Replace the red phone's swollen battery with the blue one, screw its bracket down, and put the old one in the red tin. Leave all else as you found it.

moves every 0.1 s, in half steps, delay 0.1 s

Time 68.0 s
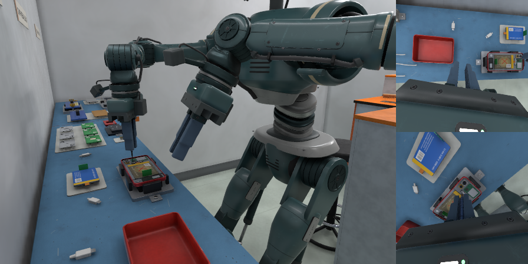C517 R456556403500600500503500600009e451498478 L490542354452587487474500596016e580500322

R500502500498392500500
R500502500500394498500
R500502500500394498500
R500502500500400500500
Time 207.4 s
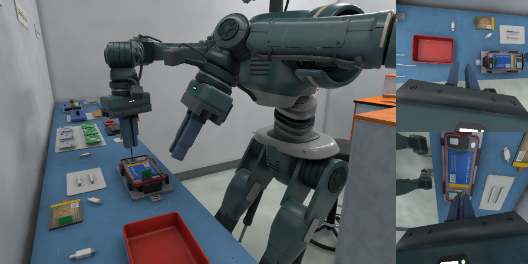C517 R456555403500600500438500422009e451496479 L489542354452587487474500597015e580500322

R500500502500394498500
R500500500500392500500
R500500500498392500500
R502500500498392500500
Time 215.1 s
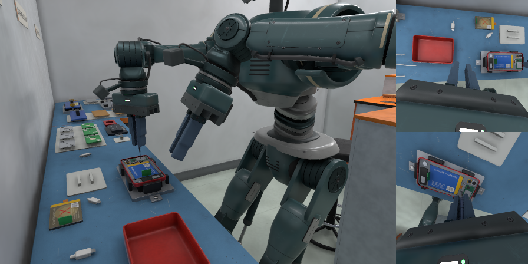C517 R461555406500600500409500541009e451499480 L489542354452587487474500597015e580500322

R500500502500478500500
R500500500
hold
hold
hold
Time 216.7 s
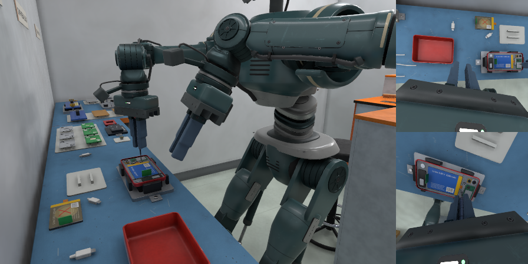C517 R461556406500600500422500562009e451500480 L489542354451587487474500597015e580500322

R500502500500606500500
R500502500500608500500
R500502502500608500500
R500502502500606500500
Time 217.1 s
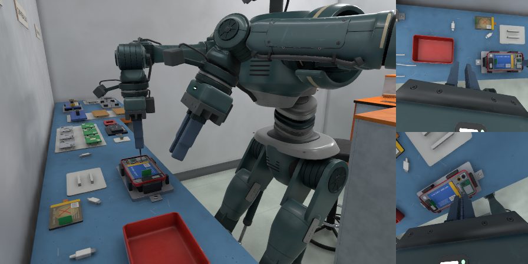C517 R461556406500600500490500600009e451499481 L489542354452587487474500597015e580500322

R500502500502606500500
R500502500502608500500
R500502500502608502500
R500502502500606502500
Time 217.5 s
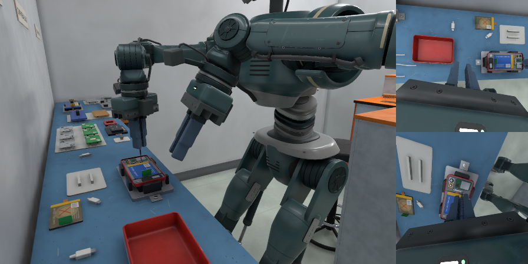C517 R461556406500600500564500577009e451499481 L489542354451587487474500597015e580500322

R500502502500606500500
R500502500500608500500
R500502500502608500500
R500502500502608500500
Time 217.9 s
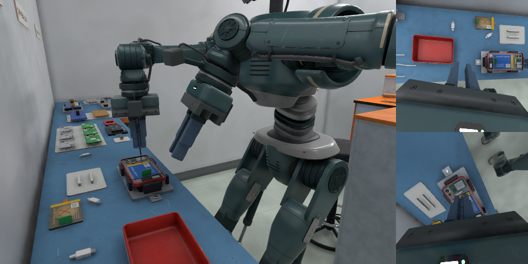C517 R461556406500600500600500508009e451499481 L489542354451587487474500597015e580500322

R500502500500606500500
R500502500500606502500
R500502500502608502500
R500502500502608500500
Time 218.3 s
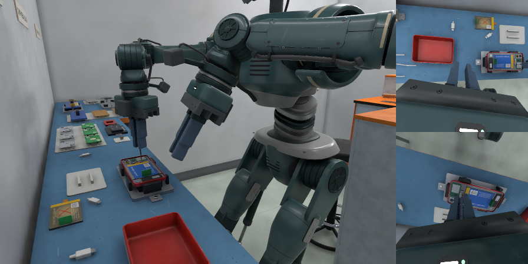C517 R461556406500600500575500434009e451499481 L490542354451587487474500597015e580500322

R500502500500606500500
R500502500500606500500
R500502500502608500500
R500502500502608500500
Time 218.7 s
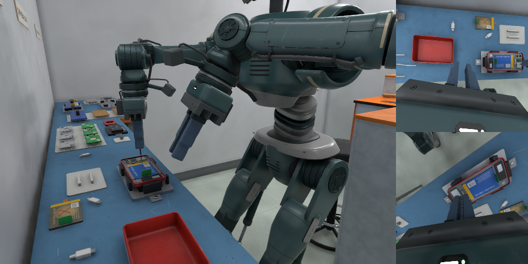C517 R461556406500600499506499400009e451499481 L490542354451587487474500597015e580500322

R500502500500608502500
R500502500500606502500
R500502500500606500500e500496498
R500502500502600500500
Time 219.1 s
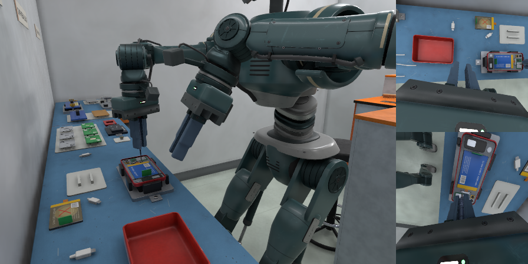C517 R461556406500600499432499426009e451500481 L490542354451587487474500597015e580500322

R500498500500564500500
R500492500
R500490500500504500500
hold
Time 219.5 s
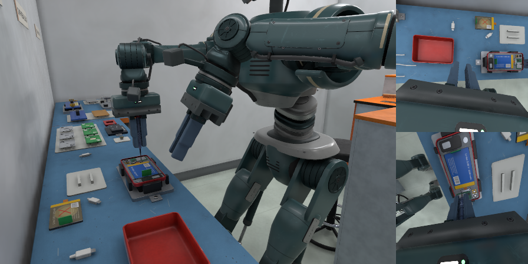C517 R461555406500600500410500457009e451499481 L489542354452587487474500597015e580500322

hold
hold
hold
R500500500500456498500
R500500500500410498500
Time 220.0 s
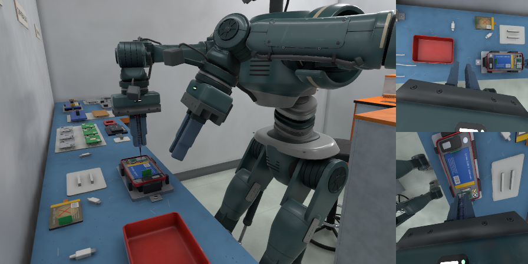C517 R461555406500600500411500454009e451498481 L489542354452587487474500597015e580500322

R500500500500394500500
R500500500498394500500
R500500500498392500500
R500500500500392500500
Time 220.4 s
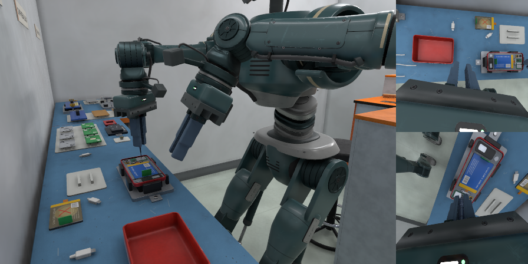C517 R461555406500600500469500405009e451499481 L489542354451587487474500597015e580500322

R500500500500394500500
R500500500500394498500
R500500500500394498500
R500500500500392500500
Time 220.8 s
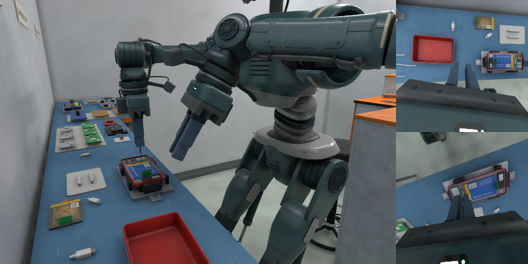C517 R461555406500600500547500412009e451499481 L489542354452587487474500597015e580500322

R500500500498392500500
R500500500500392500500
R500500502500394500500
R500500500500394500500
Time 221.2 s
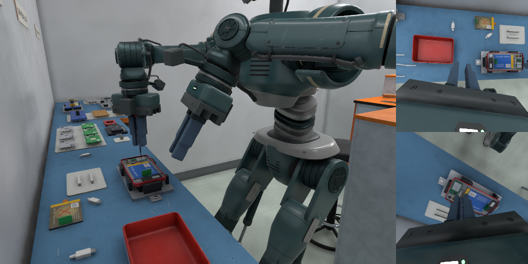C517 R461555406500600500596500472009e451499481 L489542354452587487474500597015e580500322

R500500500500392498500
R500500500500392498500
R500500500500394498500
R500500500498394500500
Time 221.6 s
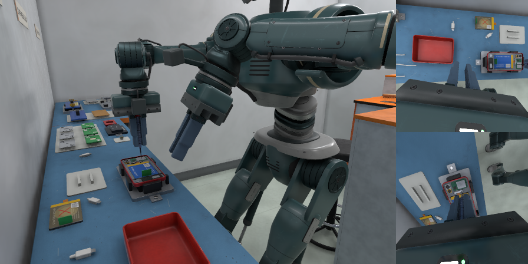C517 R461555406500600500587500549009e451499481 L489542354452587487474500597015e580500322

R500500500498392500500
R500500500500392500500
R500500500500394500500
R500500500500394498500
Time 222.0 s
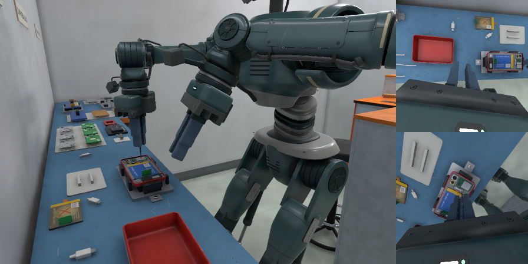C517 R461555406500600500526500597009e451500481 L489542354452587487474500597015e580500322

R500498500500392498500
R500498500500392500500
R500500500500392500500
R500500500500394500500
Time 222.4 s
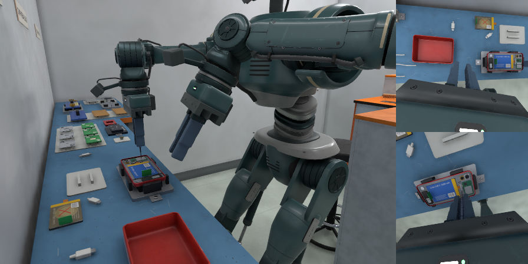C517 R461555406500600500449500586009e451500481 L489542354452587487474500597015e580500322

R500500500500394500500
R500500500500400500500
R500504500500436500500
R500506500
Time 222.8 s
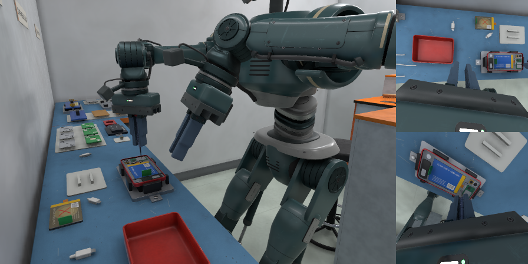C517 R461555406500600500404500529009e451500481 L489542354452587487474500597015e580500322

R500508500
R500508500500508500500
R500506500500544500500e500494498
R500502500500584500500
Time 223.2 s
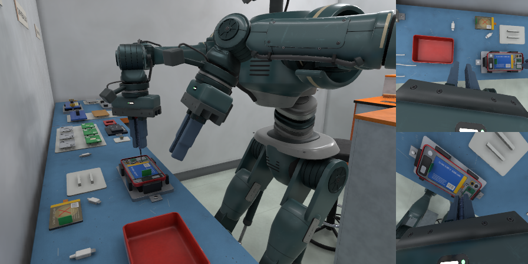C517 R461556406500600500405500531009e451500481 L489542354451587487474500597015e580500322

R500502500500604500500
R500502500500608500500
R500502500500608500500
R500502500500608500500
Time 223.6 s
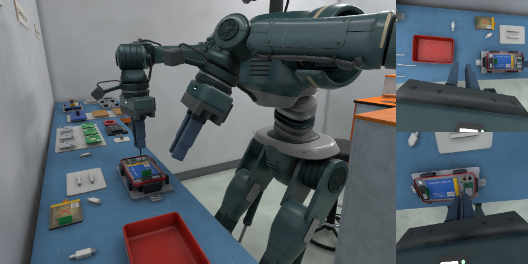C517 R461556406500600500452500587009e451499481 L490542354452587487474500597015e580500322

R500502500500608500500
R500502502500608500500
R500502502500608500500
R500502500502608500500
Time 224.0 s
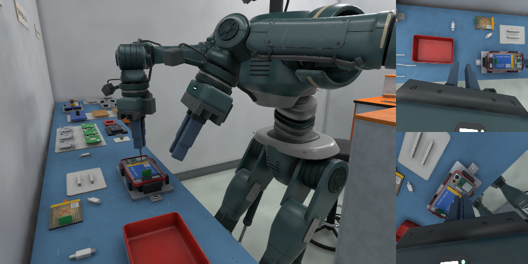C517 R461556406500600499529501596009e451500481 L489542354451587487474500597015e580500322

R500502500502608500500
R500502500500608500500
R500502502500608500500
R500502500500606500500
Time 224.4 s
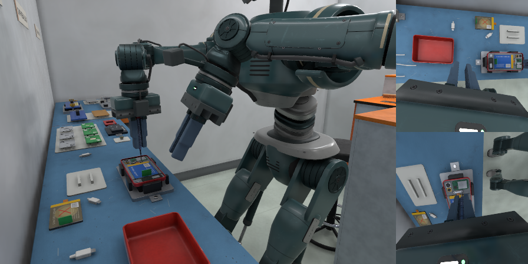C517 R461556406500600499589500546009e451500481 L489542354451587487474500597015e580500322

R500502500502606500500
R500502500502608500500
R500502500502608502500
R500502500500606502500
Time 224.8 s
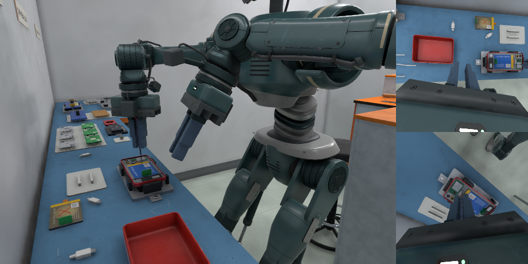C517 R461556406500600500595500468009e451500481 L489542354452587487474500597015e580500322

R500502500500606500500
R500502500500608500500
R500502500502608500500
R500502500502606500500
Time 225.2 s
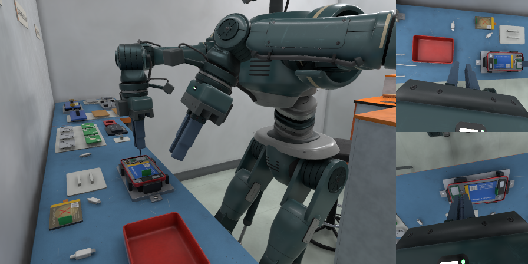C517 R461556406500600500534500406009e451501481 L489542354451587487474500597015e580500322

R502502500500608500500
R502502500500608500500
R500502500500606500500e500494498
R500502500502606500500
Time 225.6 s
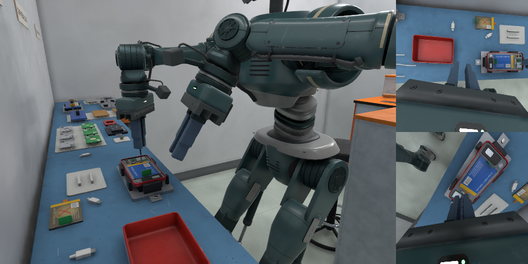C517 R461556406500600499466499406009e451501481 L489542354451587487474500597015e580500322

R500502500502608500500
R500502502500600500500
R500498502500562500500
R500492500500524500500
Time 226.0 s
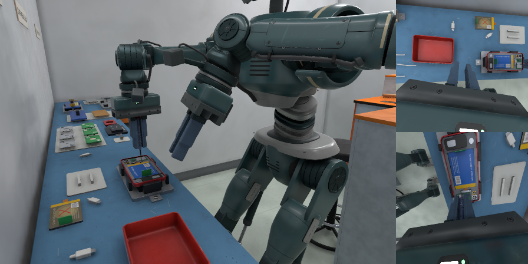C517 R461556406500600499412500453009e451500481 L489542354452587487474500597015e580500322

hold
R500494500
hold
hold
